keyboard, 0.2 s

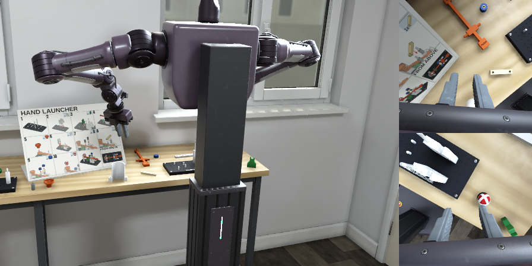R 152 573 1728, -15 99 7, 57 3 82, 42. L -302 537 1650, 14 93 35, 92 0 -39, 23. Base. Camera 709, 1 30 95, 100 -5 0

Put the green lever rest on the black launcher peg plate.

R> d30 f11 w5 i1 e16 l1
